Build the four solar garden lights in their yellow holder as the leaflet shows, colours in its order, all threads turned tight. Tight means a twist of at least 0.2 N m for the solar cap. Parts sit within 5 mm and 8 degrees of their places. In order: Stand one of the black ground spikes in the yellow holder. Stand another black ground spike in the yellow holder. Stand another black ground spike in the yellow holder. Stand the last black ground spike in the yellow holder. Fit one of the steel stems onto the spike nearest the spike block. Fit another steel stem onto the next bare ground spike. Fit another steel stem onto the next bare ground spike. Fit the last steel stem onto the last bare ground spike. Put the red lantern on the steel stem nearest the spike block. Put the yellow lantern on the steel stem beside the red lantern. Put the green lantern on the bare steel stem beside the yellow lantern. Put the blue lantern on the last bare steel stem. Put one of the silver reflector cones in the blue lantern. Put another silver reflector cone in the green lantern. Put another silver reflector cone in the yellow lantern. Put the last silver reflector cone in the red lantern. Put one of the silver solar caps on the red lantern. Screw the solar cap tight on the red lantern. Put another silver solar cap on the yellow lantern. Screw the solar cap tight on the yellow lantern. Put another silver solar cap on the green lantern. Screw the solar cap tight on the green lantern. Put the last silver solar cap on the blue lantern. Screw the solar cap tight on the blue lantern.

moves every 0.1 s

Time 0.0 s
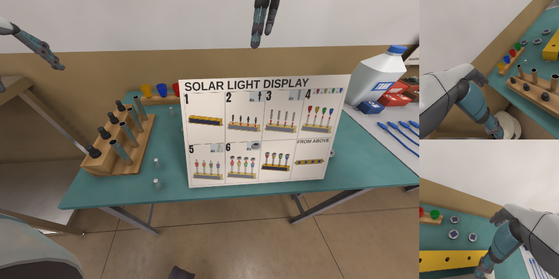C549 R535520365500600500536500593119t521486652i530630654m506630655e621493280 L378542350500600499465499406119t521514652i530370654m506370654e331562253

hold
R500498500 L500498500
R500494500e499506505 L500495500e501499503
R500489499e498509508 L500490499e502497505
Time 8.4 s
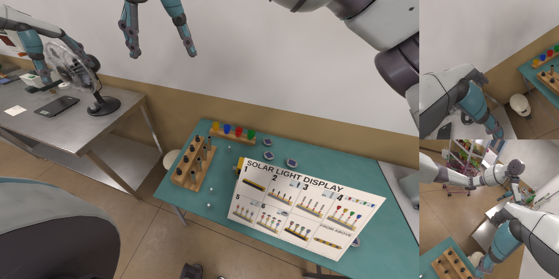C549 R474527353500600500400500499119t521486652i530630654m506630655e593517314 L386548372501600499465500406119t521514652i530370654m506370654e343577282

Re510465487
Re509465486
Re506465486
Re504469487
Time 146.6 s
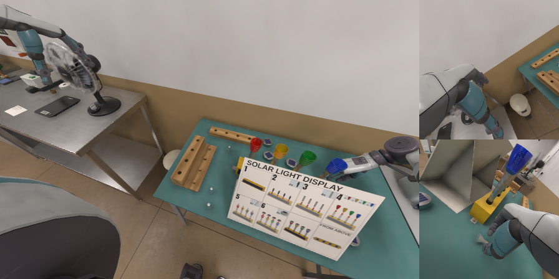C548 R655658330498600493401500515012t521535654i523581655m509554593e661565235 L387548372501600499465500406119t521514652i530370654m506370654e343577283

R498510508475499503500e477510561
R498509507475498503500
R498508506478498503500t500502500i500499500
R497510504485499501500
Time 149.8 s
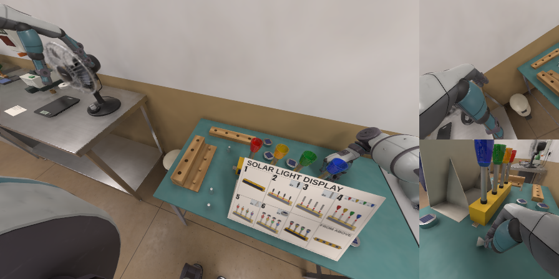C549 R654662332493588454401500514000t521548654i525564655m509554586e646573265 L386548372501600499465500406119t521514652i530370654m506370654e343577282

Rm500500505
Ri500501500
Rm500500502
hold
hold
Rt500503499
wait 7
Ri500502501
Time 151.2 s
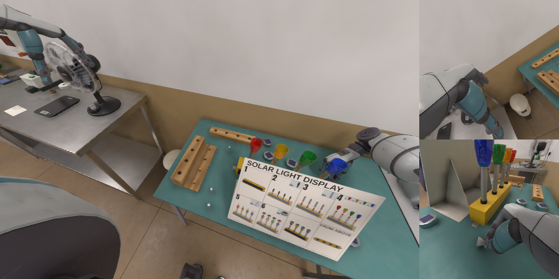C549 R654663332493588454401500514000t521547654i526563654m509554591e646573265 L386548372501600499465500406119t521514652i530370654m506370654e343577282

hold
Rt500503499
Rt500504499i500500499m500500499
Ri500499499m500500497
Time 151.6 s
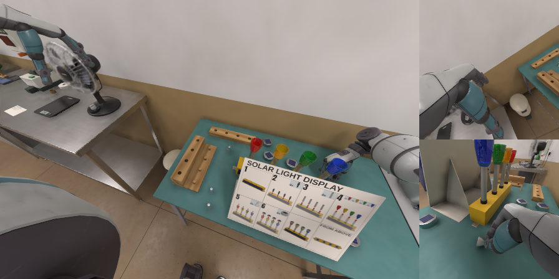C549 R654663332493588454401500514000t521548653i526564655m509554591e646573265 L386548372501600499465500406119t521514652i530370654m506370654e343577282

Rm500500496
Rt500502499i500502500m500500498
Rm500500501
Rm500500502
hold
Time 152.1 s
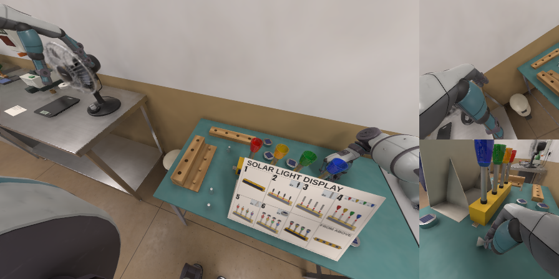C549 R654663332493588454401500514000t520547653i526562654m509554589e646573265 L387548372501600499465500406119t521514652i530370654m506370654e343577282

Rt500504499
Ri500502500m500500499
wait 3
Rt500503499
hold
Ri500503501
hold
Ri500502500m500500499
Rt501503499
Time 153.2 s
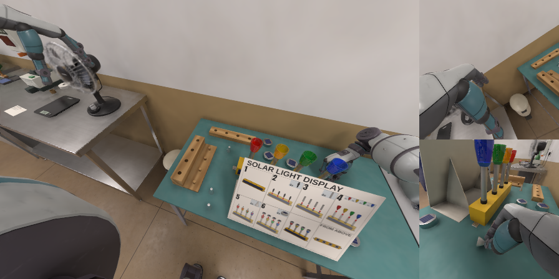C549 R654663332493588454401500514000t520547653i526564655m509554588e646573265 L387548372501600499465500406119t521514652i530370654m506370654e343577282

Rt501501499i500502500
Rt500494500i499511502m500500502
Rt500488500i498516502m500500504
Rt500488500i498520502m500500505
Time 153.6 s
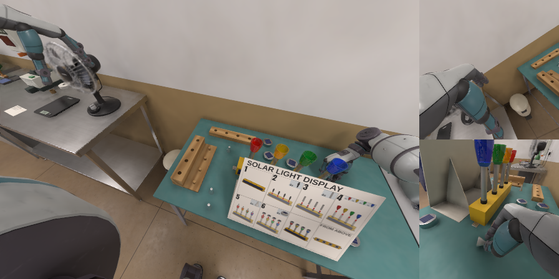C549 R654663332493588454401500514003t520539653i525570657m509554591e646573265 L387548372501600499465500406119t521514652i530370654m506370654e343577282

Ri497518501
Rt500497500i498511499
Rt501500500i499501498
hold
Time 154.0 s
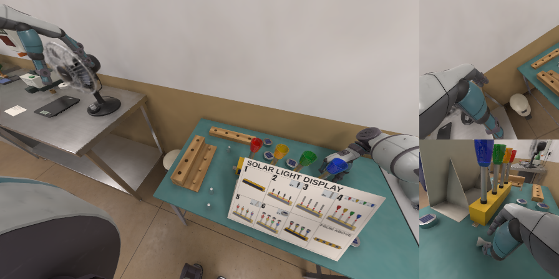C549 R654663332493588454401500514014t521534653i523582656m509554593e646573265 L387548372501600499465500406119t521514652i530370654m506370654e343577282

R501500499500494500500t501501501i500497499
R502501498500487500500
R501504499500488500500t500501500
R499507500t500501500e494500509
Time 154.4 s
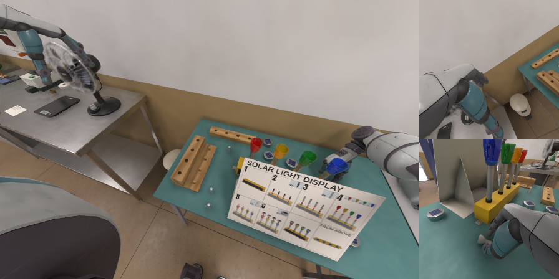C549 R655664331499588453400499500012t521535653i523581655m509554593e644574268 L387548372501600499465500406119t521514652i530370654m506370654e343577282

R500507500t500501500
R500504500
R500503500
R500501500
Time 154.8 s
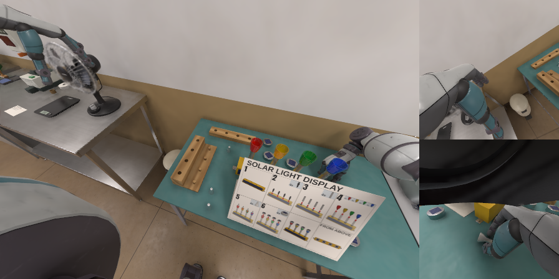C549 R655665332500588453400500500011t522536653i523581655m509554593e642574270 L387548372501600499465500406119t521514652i530370654m506370654e343577283

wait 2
Rt500501500i500499500
Rt499505500i500496500
Rt500505500i501495500
Rt500506500i501495500
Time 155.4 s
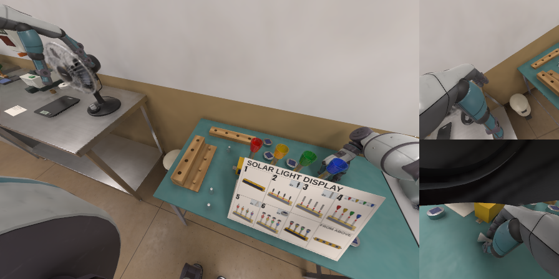C549 R655665332500588453400500500007t522539654i524578655m509554593e643574270 L387548372501600499465500406119t521514652i530370654m506370654e343577282

Rt500506500i501495500
Rt499505500i500495500
Rt499506500i500494500
Rt499506500i500494500
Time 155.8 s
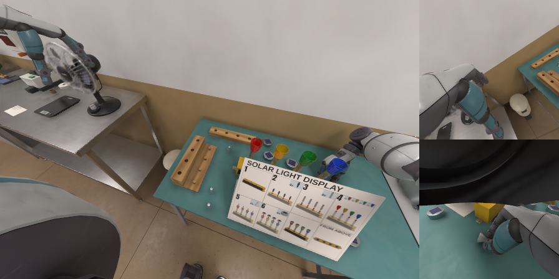C549 R655665332500588453400500500000t522544654i524572656m509554593e643574270 L387548372501600499465500406119t521514652i530370654m506370654e343577282

Rt499503499i500497499
Rt500506497i501494497m500500498
Rt501509496i502491496m500499496
Rt500508497i501492497
